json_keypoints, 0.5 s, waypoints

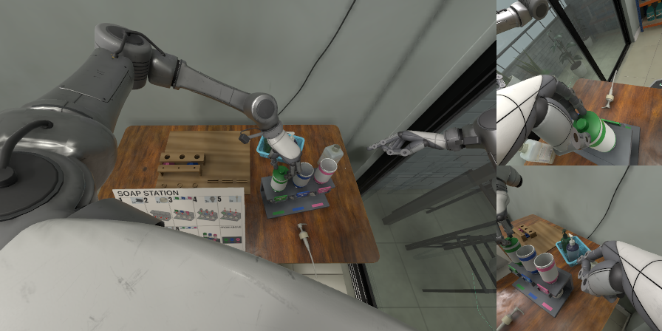R 619 -262 300, -47 33 -82, 68 73 -10, 0, tips 27 85 103, 30 114 134, 5 43 70, -11 40 63. L 480 48 263, -1 -1 -100, 23 97 -1, 30, tips 15 -28 134, 26 -74 135, 7 -75 135, -11 -44 70. Base. Head 22 58. Camera 121 25 846, 49 20 -85, 37 -93 0
{"right": {"points": [675.3, -301.3, 398.1, 611.9, -269.2, 300.9, 625.5, -254.6, 298.9], "thumb": [27.1, 85.2, 102.7], "index": [30.3, 114.3, 134.1], "middle": [5.3, 43.3, 70.3], "ring": [-10.8, 40.3, 63.0]}, "left": {"points": [480.8, 48.6, 383.1, 485.6, 72.1, 262.9, 474.1, 23.2, 263.4], "thumb": [14.8, -27.7, 133.9], "index": [26.1, -73.7, 135.0], "middle": [7.0, -74.5, 134.6], "ring": [-10.9, -43.7, 69.8]}, "base": [0.0, 0.0, 0.000], "head": [0.382, 1.014]}

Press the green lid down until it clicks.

{"right": {"points": [675.1, -300.4, 398.5, 611.7, -268.4, 301.3, 625.2, -253.8, 299.3], "thumb": [27.4, 85.6, 102.1], "index": [30.8, 118.2, 131.8], "middle": [5.6, 43.2, 70.0], "ring": [-10.8, 40.1, 63.7]}, "left": {"points": [479.7, 48.2, 371.1, 485.6, 72.1, 251.0, 474.1, 23.3, 251.3], "thumb": [14.9, -27.5, 133.9], "index": [25.6, -74.1, 135.4], "middle": [7.0, -74.8, 134.6], "ring": [-10.9, -43.9, 70.1]}, "base": [-0.1, -0.1, -0.001]}
